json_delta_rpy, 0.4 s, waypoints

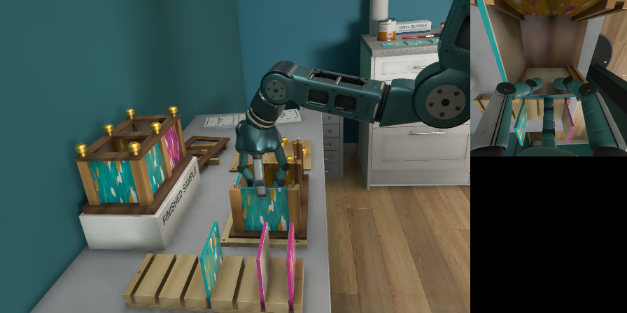R 309 324 118, -7 -1 -100, -76 -64 6, 22, tips 0 -20 152, 16 10 152, -17 10 152. Base. Camera -408 473 525, 91 -12 -40, -18 -98 -11

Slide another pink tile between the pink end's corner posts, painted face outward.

{"arm": {"position": {"x": -2.0, "y": -0.1, "z": 13.4}, "grip": 0.17, "thumb": {"thumb_x": 0.0, "thumb_y": 0.1, "thumb_z": 0.1}, "index": {"index_x": 2.0, "index_y": 1.0, "index_z": 0.0}, "middle": {"middle_x": -1.0, "middle_y": 0.7, "middle_z": 0.4}}}
